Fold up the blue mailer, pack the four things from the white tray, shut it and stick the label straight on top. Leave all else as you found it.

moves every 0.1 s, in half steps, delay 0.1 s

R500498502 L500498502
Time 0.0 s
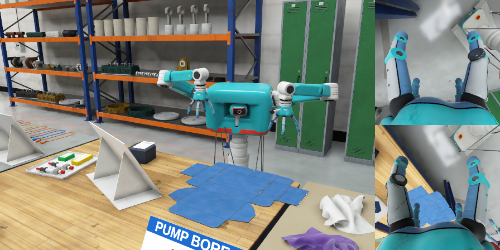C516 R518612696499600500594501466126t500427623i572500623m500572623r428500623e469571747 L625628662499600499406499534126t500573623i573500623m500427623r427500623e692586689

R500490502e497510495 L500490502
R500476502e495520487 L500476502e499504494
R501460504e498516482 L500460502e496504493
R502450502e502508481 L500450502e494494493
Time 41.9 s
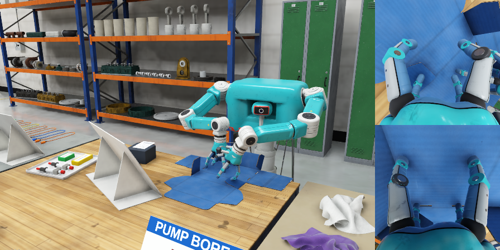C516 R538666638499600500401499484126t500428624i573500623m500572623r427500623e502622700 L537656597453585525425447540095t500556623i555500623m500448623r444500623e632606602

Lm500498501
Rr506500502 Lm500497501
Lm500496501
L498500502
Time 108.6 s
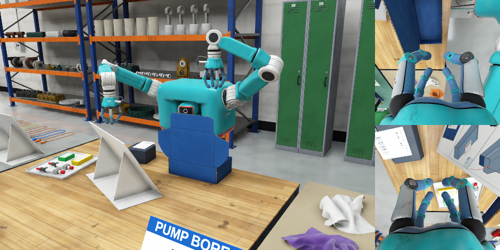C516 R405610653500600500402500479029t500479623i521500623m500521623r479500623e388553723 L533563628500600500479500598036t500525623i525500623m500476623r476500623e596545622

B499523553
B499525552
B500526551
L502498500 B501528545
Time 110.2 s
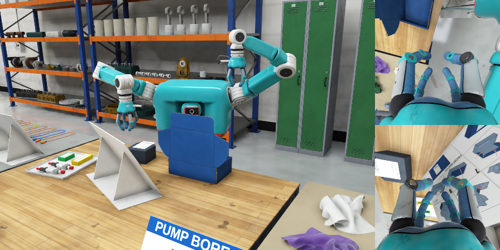C516 R428610624500600500413500451029t500479623i521500623m500521623r479500623e392552687 L558563638500600500451500587036t500525623i525500623m500476623r476500623e620545652

hold
hold
R479510545500478500500t500497500i503500500m500503500r497500500 B500500500
R458522592500454500500t500488500i512500500m500511500r488500500
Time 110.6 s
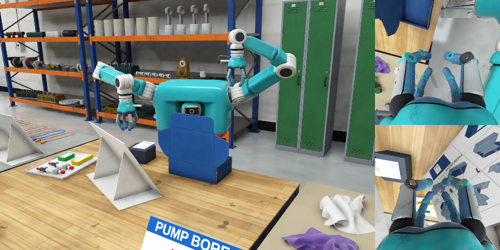C516 R428610625500600500413500451029t500479623i521500623m500521623r479500623e392552687 L558563638500600500451500587036t500525623i525500623m500476623r476500623e620545651

R450524614498444500500t500480500i520500500m500519500r480500500
R440526606500446500500t500479500i521500500m500521500r479500500 L496496503
R434532595502448500500 L497500495
R426532589500448500500e453520601
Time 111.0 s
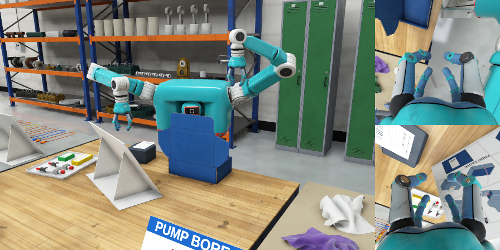C516 R417616646500600500437500422062t500461623i537500623m500537624r463500623e377556705 L558563639500600500451500587036t500525623i525500623m500476623r476500623e620545652

R417536574500446500500t500498500
R409542553500444500500r498500500 L503496505
R402552530500446502500
R399558517500446502500
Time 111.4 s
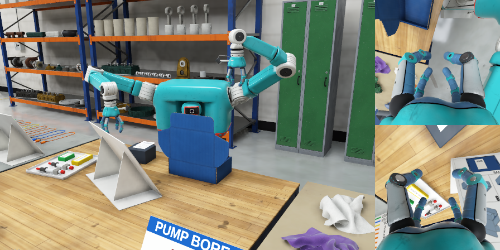C516 R399625662500600500473500404077t500455623i544500623m500545623r456500623e368561726 L558563638500600500451500587036t500525623i525500623m500476623r476500623e620545651

R402562508500446502500 L502498502
R402566500500446500500
R403570493500444500500
R411566494500448502500
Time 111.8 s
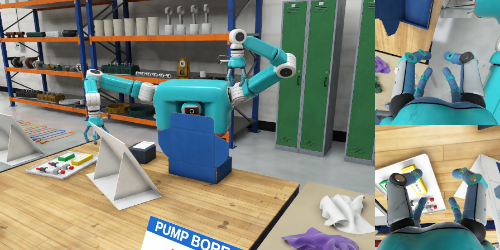C516 R377639664500600500513500401077t500455623i545500623m500545623r455500623e366567732 L558563638500600500451500587036t500525623i525500623m500476623r476500623e620545651

R446538497500468502500e499508486
R484510499
hold
R500496502
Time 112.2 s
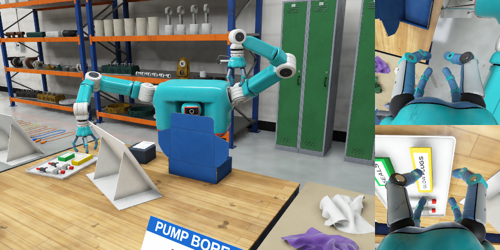C516 R365648662500600500537500407077t500455623i545500623m500545623r455500623e365570730 L558563638500600500451500587036t500525623i525500623m500476623r476500623e620545651

hold
R497496507 B500500503
R498496511 L505498505500498500500 B500500508
R496498511500502500500 L510498508500496500500 B500500515
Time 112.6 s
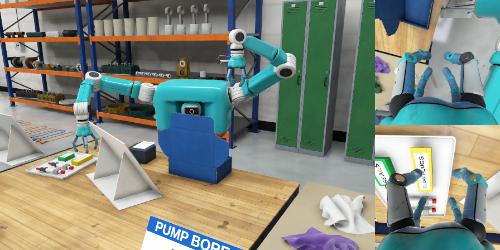C516 R364648663500600500537500407077t500455623i545500623m500545623r455500623e365570730 L558563638500600500451500587036t500525623i525500623m500476623r476500623e620545651

R498498511 L517496511500496500500 B500500520
R498496513498502500500 L517496511500496500500e514498518 B500501521
R495496517498504500500 L509498506 B500502518
R492498522500504500500 L502498502 B500502513
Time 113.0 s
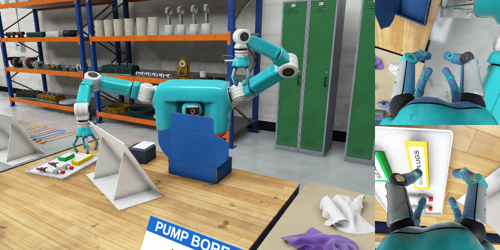C516 R366648659500600500540500408077t500455623i545500623m500545623r455500623e364569726 L564563642500600500445500583036t500525623i525500623m500476623r476500623e625546659

R490498522500504500500 L495498497500502500500 B500503508
R493496524500504500500 L493498493500504500500
R494496522500504500500 L491498496500504500500
R495498515500504500500 L493496497500504500500
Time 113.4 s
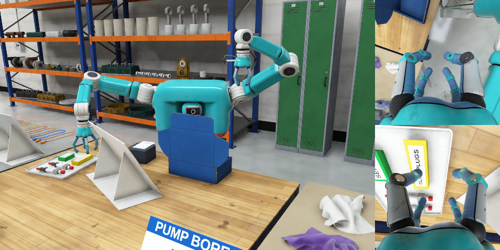C516 R366648660500600500539500408077t500455623i545500623m500545623r455500623e364569727 L565563642500600500444500583036t500525623i525500623m500476623r476500623e626545662

R496498509 L495496497
L498498498
hold
R501498504 L500498502
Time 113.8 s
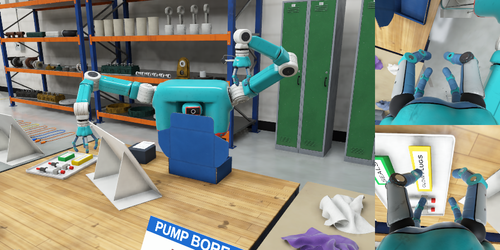C516 R365648662500600500538500407077t500455623i545500623m500545623r455500623e364569730 L564563642500600500445500584036t500525623i525500623m500476623r476500623e625545661

hold
hold
R494500501t500499500i501500500m500501500r499500500 B500500500
R469510506502502498500t500493500i508500500m500507500r493500500
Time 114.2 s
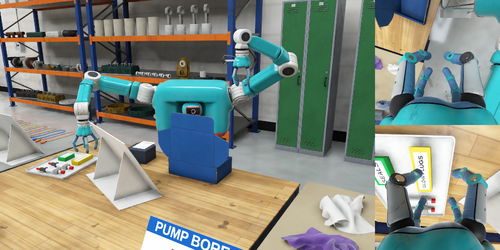C516 R365648662500600500538500407077t500455623i545500623m500545623r455500623e364569730 L564563642500600500445500584036t500525623i525500623m500476623r476500623e625545661

R446526513505504497500
R451548510505506497500i506500500m500506500
R472562504505504497500
R491550504504502497500
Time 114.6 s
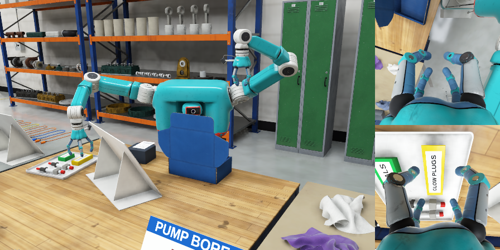C516 R356655664502600503535502406089t500448623i551500623m500551623r449500623e363571728 L564563642500600500445500584036t500525623i525500623m500476623r476500623e625545661

R498532502
R500524502
R500520502
R500512502
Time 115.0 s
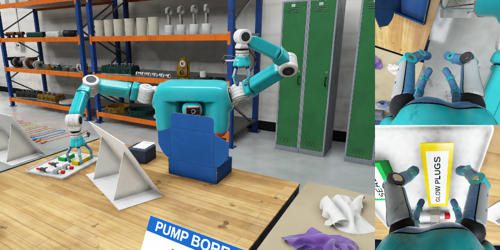C516 R355664664503600504534503406091t500448623i552500623m500552623r448500623e363575724 L564563642500600500445500584036t500525623i525500623m500476623r476500623e625545661

hold
hold
Rt500505500i496500500m500496500r505500501
Rt500506500i495500500m500495500r506500501
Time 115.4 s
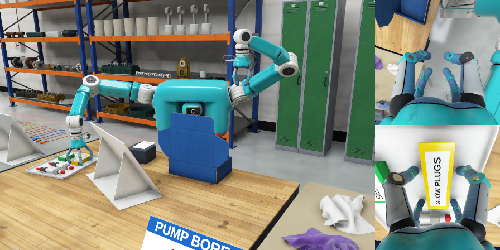C516 R355665664502600504534503406091t500448623i552500623m500552623r448500623e363575724 L565563642500600500445500584036t500525623i525500623m500476623r476500623e625545661

Rr506500500
Ri495500500m500495500
Ri495500500m500495500
Rt500501500i495500500m500495500r506500501
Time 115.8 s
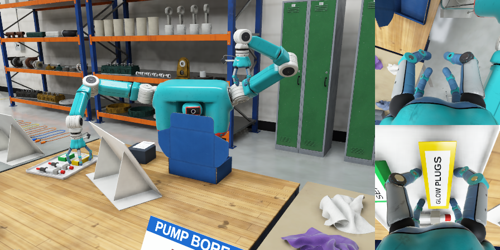C516 R355665664502600504534503406081t500454623i546500623m500548623r451500623e363575724 L564563642500600500445500584036t500525623i525500623m500476623r476500623e625545661

Rt500504500i495500500m500495500
Rt500504500i495500500m500495500
Rt500505500i495500500m500495500
Rt500505500i495500500m500495500r505500500
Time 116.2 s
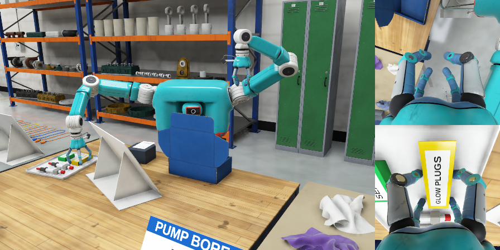C516 R355665664502600504534503406073t500457623i542500623m500543623r452500623e363575724 L564563642500600500445500584036t500525623i525500623m500476623r476500623e625545661

Rt500505500i495500500m500495500
Rt500501500i499500500m500495500r501500500
Rt500503499i496500499r504500500
Rt500508498i489500497m500490498r511500499
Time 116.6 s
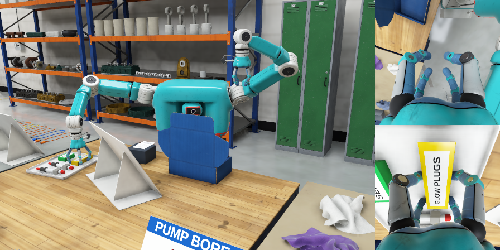C516 R355665664502600504534503406067t500460624i539500624m500540623r453500623e363575724 L564563642500600500445500584036t500525623i525500623m500476623r476500623e625545661

Rt500513497i483500495m500484496r518500498
Rt500513497i483500496m500485496r518500498
Rt500513497m500488497r513500499
hold
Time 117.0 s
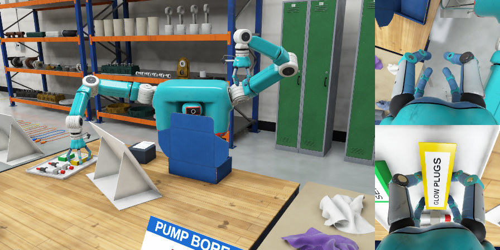C516 R355665664502600504534503406060t500461623i536500622m500535622r458500622e363575723 L564563642500600500445500584036t500525623i525500623m500476623r476500623e625545661

Ri484499496r512499499
hold
Ri484499496m501489497r512499499
R502492502500502498500i484499496m501489497r512498499
R504452501500512498500i484498496m501489497r512498499
R512410500498524500500i484498496m501489498r512498499
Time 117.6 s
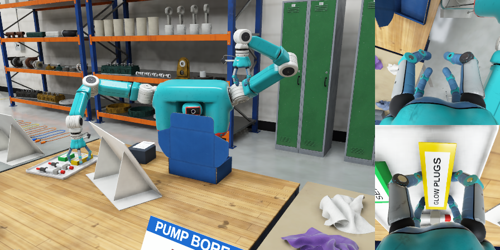C516 R355664664503600504533503406060t500461623i536500623m500535622r458500622e363575724 L564563642500600500445500584036t500525623i525500623m500476623r476500623e625545661

R547404501498530502500i484498496m501489498r512498499
R580424502498530502500i484498496m501489497r512498498
R598448500498528500500i484497496m502489497r512497498
R606462501498530500500i484497496m502489497r512497498
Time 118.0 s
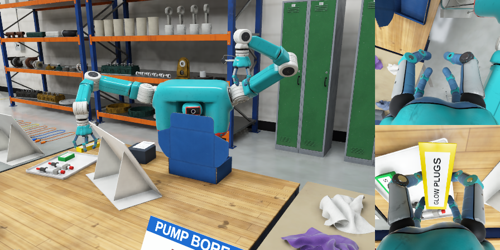C516 R367646664502600501511501401060t500461623i536500623m500535622r458500623e364569731 L564563642500600500445500584036t500525623i525500623m500476623r476500623e625545661

R611466502500530500500i484497496m502489497r511497498e504486489
R612468499500530498500i484497496m502489497r511497498e505484476
R612470498498530498500i484497496m502489497r511496498
R611472496498530498500i484497496m502489497r511496498
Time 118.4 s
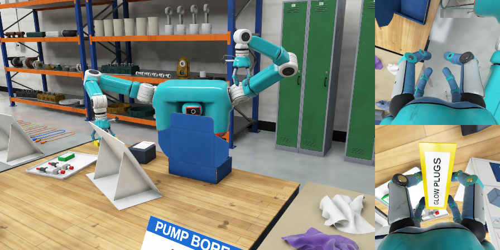C516 R392640664502600500489500401060t500461623i536500623m500535622r458500623e365566729 L564563642500600500445500584036t500525623i525500623m500476623r476500623e625545661

R612476489498530498500i484496496m502489497r511496498
R612480481500530498500i484496496m503490498r511496499
R611482475500530498500i484496496m503490498r511496499
R611484473498530498500i484496496m503490498r511496499e539480400
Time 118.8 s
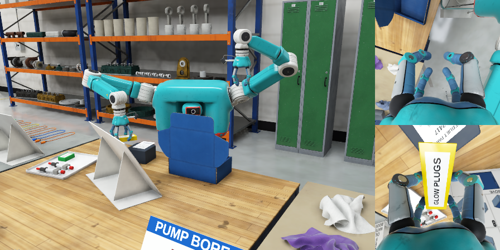C516 R416635660501600498467499406060t500461623i536500623m500535623r458500623e367564715 L564563642500600500445500584036t500525623i525500623m500476623r476500623e625545661

R611486473498530498500i484496496m503490497r511496498e549478400
R611486473498530498500i484496496m503490497r511496498e558480402
R609486474498530498500i484496496m503490497r511496498
R609484474498530498500i484496496m503490498r510495499
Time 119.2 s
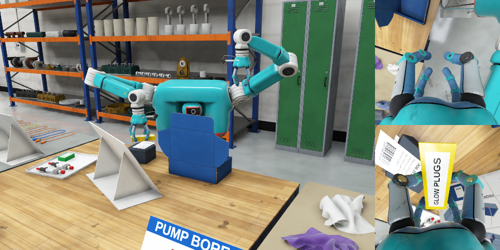C516 R443632653501600496445497417060t500461623i536500623m500535622r458500623e382559688 L564563642500600500445500584036t500525623i525500623m500476623r476500623e625545661

R609484474498530498500i484496496m503490498r510495499
R611484473498530498500i484495496m503491498r510495499
R611486473498528498500i484495496m503491498r510495498e597484435
R609486472498528498500i484495496m503491498r510495498e599486445
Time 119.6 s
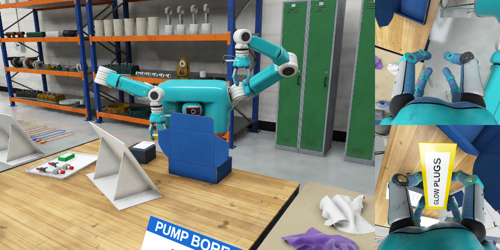C516 R465630648500600494429496429060t500461623i536500623m500535623r458500623e396557675 L564563642500600500445500584036t500525623i525500623m500476623r476500623e625545661

R608490468497530496500i484495496m503491498r510495498e601492453
R604496460497530496500i484495496m504491498r510495499
R598506449498528498500i484495496m504491498r510495499
R591516438496528499500i484495496m504491498r510495499
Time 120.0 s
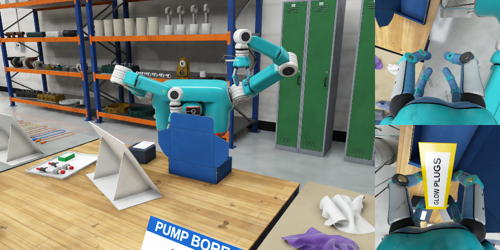C516 R488629639500600493415496447060t500461623i536500623m500535623r458500623e419555664 L564563642500600500445500584036t500525623i525500623m500476623r476500623e625545661

R584522430495530497500i484495496m504492498r510494498
R579526427495530497500i484495496m504492498r510494498
R577528425495528497500i484494496m504492498r510494498
R571526430497526496500i485494496m504492498r509494499e595546495
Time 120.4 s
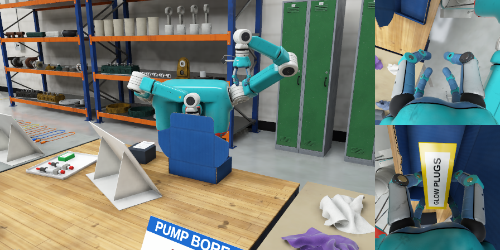C516 R507635623499600490406496467061t500461623i536500623m500535623r458500622e441563658 L564563642500600500445500584036t500525623i525500623m500476623r476500623e625545661

R544516456498516498500i485494496m504492498r509494499
Ri484494496m504492498r509494499
Ri484494496m504492498r509494499
Ri484494496m504492498r509494499
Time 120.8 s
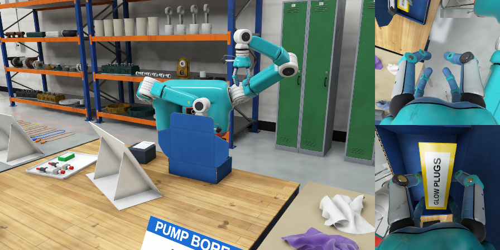C516 R515638616499599490403496477061t500461623i536500623m500535623r458500622e454570657 L564563642500600500445500584036t500525623i525500623m500476623r476500623e625545661

R500496500i484494496m505492498r509494499
Ri484494496m505492498r509494499
R498512498i484494496m505492498r509494499
R495538495i484494496m505492498r509494499
